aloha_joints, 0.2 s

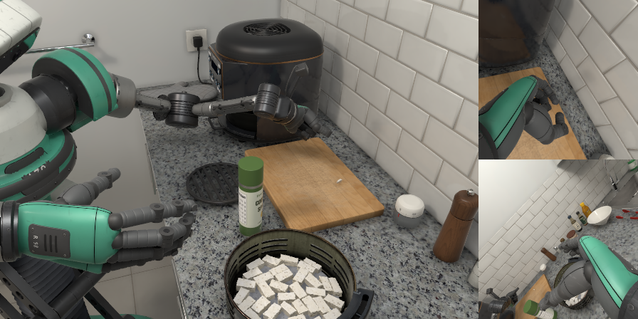R joints 52 42 -11 116 -102 65 -98, 507 -108 376, 7 97 -22, 99 -9 -6, 96, tips 15 -12 123, 21 106 124, 4 106 125, -13 107 122, -28 104 102. L joints 36 53 -14 102 10 -97 148, 569 512 146, 82 21 -54, 42 -85 31, 7, tips 18 -30 105, 18 -62 106, 6 -43 74, -10 -40 66, -22 -39 59. Torso joints 275. Camera 776 -385 673, -39 73 -56, 89 46 -1
[0.626, 0.931, -0.238, 1.772, 0.176, -1.695, 2.582, 0.08, 0.018, -0.030, 0.105, 0.018, -0.062, 0.106, 0.006, -0.043, 0.074, -0.010, -0.040, 0.066, -0.022, -0.039, 0.059, 0.914, 0.732, -0.185, 2.025, -1.778, 1.134, -1.719, 1.00, 0.015, -0.012, 0.123, 0.021, 0.106, 0.124, 0.004, 0.106, 0.125, -0.013, 0.107, 0.122, -0.028, 0.104, 0.102, 0.275]

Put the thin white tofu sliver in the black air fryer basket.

[0.830, 0.801, -0.387, 1.552, 0.105, -1.805, 2.517, 0.12, 0.018, -0.028, 0.106, 0.017, -0.066, 0.107, 0.006, -0.043, 0.075, -0.010, -0.040, 0.065, -0.021, -0.039, 0.059, 0.913, 0.732, -0.183, 2.025, -1.776, 1.133, -1.720, 1.00, 0.015, -0.012, 0.123, 0.021, 0.106, 0.124, 0.004, 0.106, 0.125, -0.013, 0.107, 0.122, -0.028, 0.104, 0.102, 0.275]
